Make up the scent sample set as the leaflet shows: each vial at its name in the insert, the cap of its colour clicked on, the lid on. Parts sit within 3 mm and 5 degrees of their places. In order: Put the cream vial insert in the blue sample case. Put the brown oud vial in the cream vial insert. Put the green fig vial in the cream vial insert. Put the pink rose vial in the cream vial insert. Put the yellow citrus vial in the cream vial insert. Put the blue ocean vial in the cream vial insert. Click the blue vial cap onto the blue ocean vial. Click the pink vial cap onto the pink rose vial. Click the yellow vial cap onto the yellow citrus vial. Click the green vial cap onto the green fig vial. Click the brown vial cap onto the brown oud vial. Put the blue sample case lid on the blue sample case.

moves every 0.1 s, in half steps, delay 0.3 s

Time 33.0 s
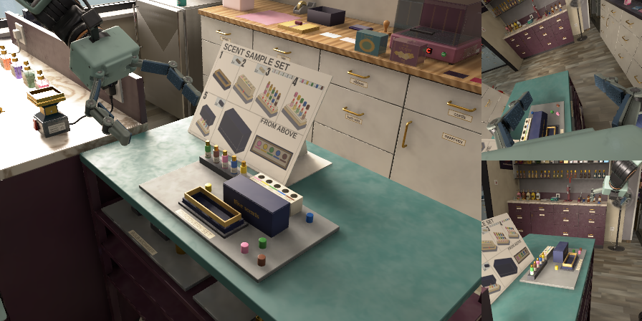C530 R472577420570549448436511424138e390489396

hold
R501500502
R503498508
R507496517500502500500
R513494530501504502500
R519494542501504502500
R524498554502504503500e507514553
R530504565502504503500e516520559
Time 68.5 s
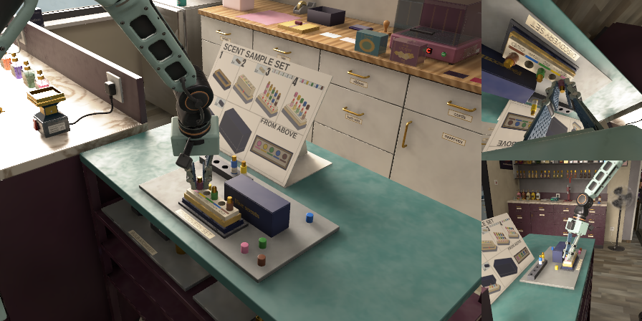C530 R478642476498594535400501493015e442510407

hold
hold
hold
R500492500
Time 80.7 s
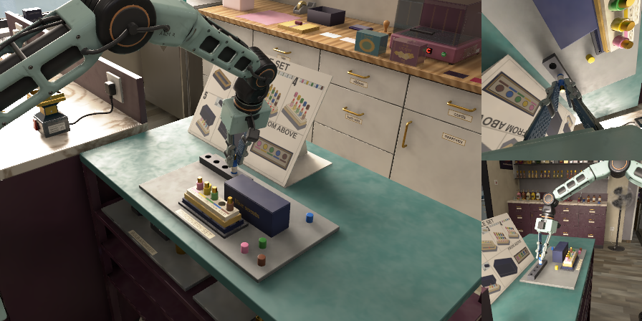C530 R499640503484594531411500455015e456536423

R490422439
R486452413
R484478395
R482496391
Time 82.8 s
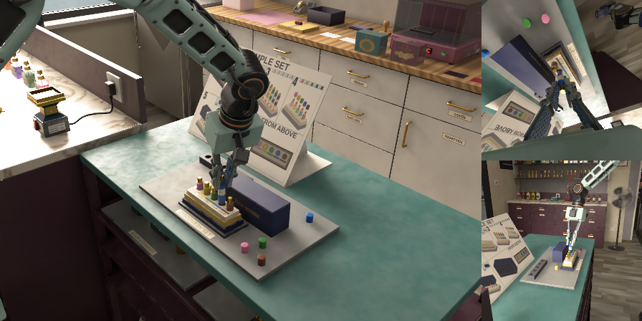C530 R492632460484593532410499456015e449512396

R499510498
R499510498
R500510500
R500512500
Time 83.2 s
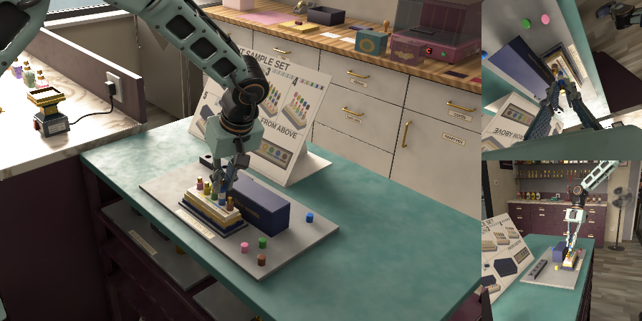C530 R492634460483593532410499456015e450513396

R500512500
R500512500
R500510500
R500510500
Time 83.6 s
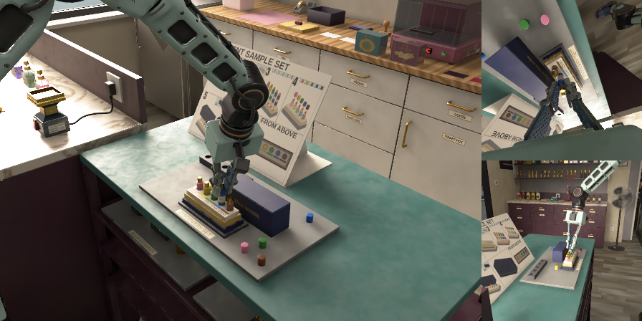C530 R492637460483593532410499456015e451515397

R500510500
R500510500
R500512500
R500512500
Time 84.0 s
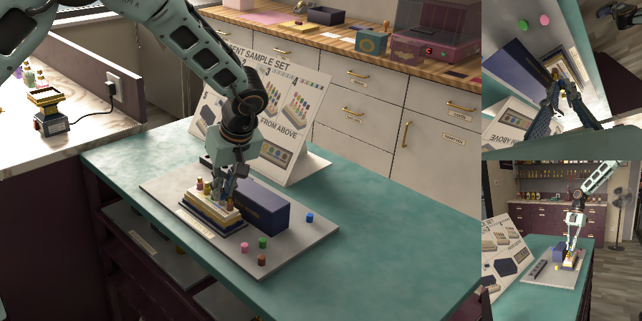C530 R492639460483593532410499456015e452516397

R500512500
R500508500
hold
hold
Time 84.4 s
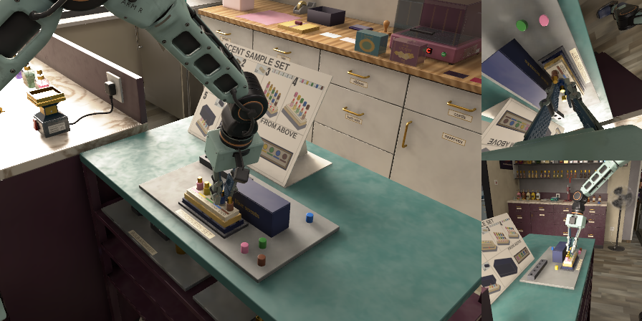C530 R492642460483593532410499456015e454517397

R500500500500500500513
hold
hold
hold
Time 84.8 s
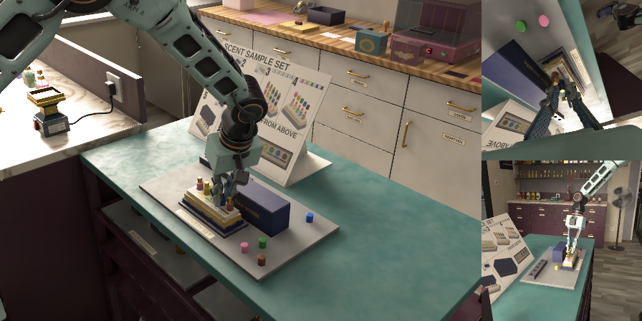C530 R492642460483593532410499456015e454517397

hold
hold
R500488500
R499468498
R512450499500504500500
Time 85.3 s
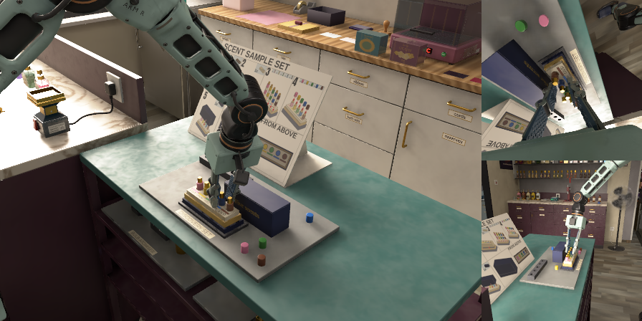C530 R492642460483593532410499456028e454517397

R539444500500512500500
R569454499500522500500
R593476497500530500500
R604494497500532500500
